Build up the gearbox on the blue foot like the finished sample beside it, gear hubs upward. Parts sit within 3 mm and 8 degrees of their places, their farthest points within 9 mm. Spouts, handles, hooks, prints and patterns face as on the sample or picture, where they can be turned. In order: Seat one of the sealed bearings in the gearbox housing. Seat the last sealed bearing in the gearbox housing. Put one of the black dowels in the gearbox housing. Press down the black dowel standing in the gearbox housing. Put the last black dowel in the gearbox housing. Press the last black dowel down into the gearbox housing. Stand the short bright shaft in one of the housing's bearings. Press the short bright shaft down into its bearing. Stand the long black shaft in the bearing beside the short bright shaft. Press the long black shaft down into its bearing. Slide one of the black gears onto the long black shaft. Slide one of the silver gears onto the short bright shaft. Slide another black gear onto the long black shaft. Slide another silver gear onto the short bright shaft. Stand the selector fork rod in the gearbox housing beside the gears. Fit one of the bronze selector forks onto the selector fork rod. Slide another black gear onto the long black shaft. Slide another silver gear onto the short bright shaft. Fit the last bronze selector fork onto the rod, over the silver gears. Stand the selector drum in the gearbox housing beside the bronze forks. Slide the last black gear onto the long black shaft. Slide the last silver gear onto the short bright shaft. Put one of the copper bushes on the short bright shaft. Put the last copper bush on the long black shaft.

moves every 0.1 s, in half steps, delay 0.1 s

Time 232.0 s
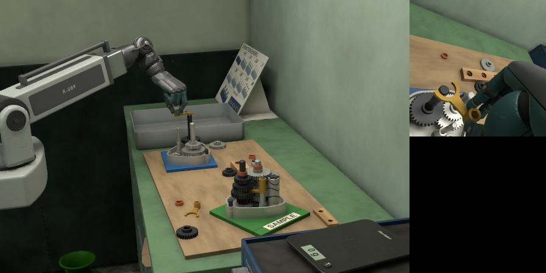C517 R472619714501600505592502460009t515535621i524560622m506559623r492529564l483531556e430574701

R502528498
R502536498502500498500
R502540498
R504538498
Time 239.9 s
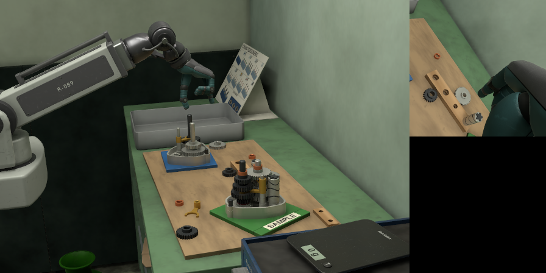C517 R494599654503600493583501555044t515504622i515590622m506537586r491531578l482533570e448557638

R506510389504488504500
R500510390504494506500
R494510392505502508500
R490510392507506508500
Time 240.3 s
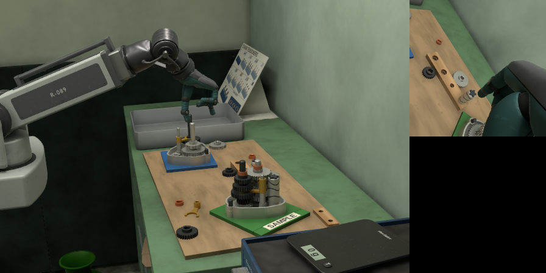C517 R494601630500600498579502562044t515504622i515590622m506537586r491531578l482533570e452559616

R486512395507512508500
R482516393509516509500
R480526399509516509500
R483540401509516509500
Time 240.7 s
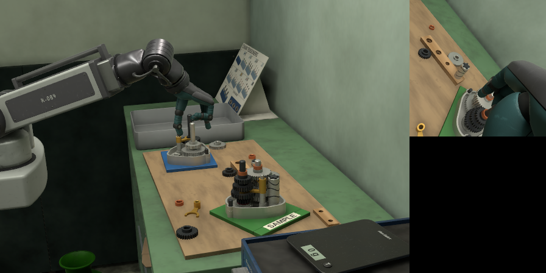C517 R490604608494600505584502554044t515504622i515590622m506537586r491531578l482533570e450561596

R483558411511514509500
R486570421511512507500
R489582435511510507500
R492594446509508507500
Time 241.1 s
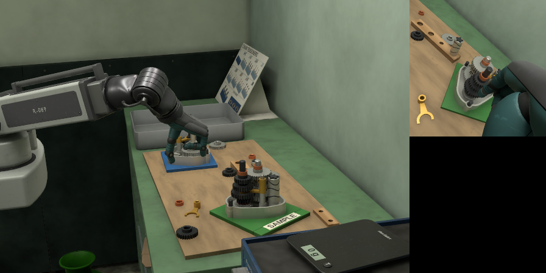C517 R486617589490598515589502546044t515504622i515590622m506537586r491531578l482533570e447571579

R495600460509508507500
R498602472508506505500
R499602482508502503500
R499596488506502504500
